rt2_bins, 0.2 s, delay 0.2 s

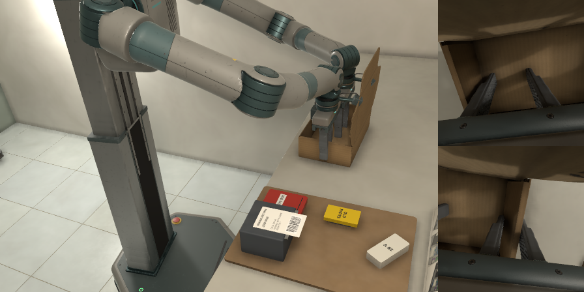R 606 -16 29, 1 2 -100, -21 -98 -3, 28. L 644 152 15, 1 0 -100, -21 -98 0, 60. Base. Camera 677 -1175 843, -29 78 -55, 96 28 -10

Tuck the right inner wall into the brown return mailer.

0 128 127 132 128 127 128 226 129 128 127 128 128 128 135 128 128 128
